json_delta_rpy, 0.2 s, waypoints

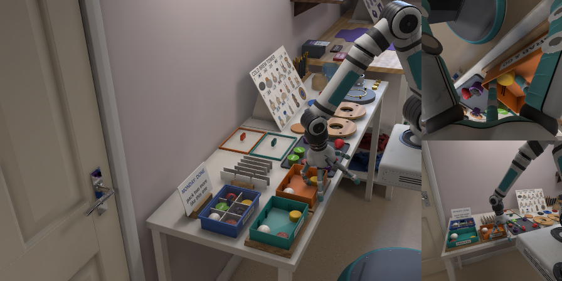R 342 179 45, -15 -23 -96, 98 -19 -11, 120, tips 0 -119 127, 112 -36 129, 35 50 147, -13 22 156, -112 -36 129. Base. Camera -2 1631 988, 43 -77 -47, -89 -46 -6

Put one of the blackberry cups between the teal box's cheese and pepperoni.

{"arm": {"position": {"x": -0.4, "y": -0.9, "z": 16.8}, "thumb": {"thumb_x": 0.0, "thumb_y": -0.3, "thumb_z": 0.0}, "index": {"index_x": 0.1, "index_y": 0.0, "index_z": -0.1}, "middle": {"middle_x": 0.2, "middle_y": -0.1, "middle_z": 0.0}, "ring": {"ring_x": 0.5, "ring_y": -0.3, "ring_z": -0.3}, "little": {"little_x": -0.3, "little_y": 0.1, "little_z": 0.4}}, "base": {"forward": 0.0, "left": 0.1, "turn_left": 0.0}}
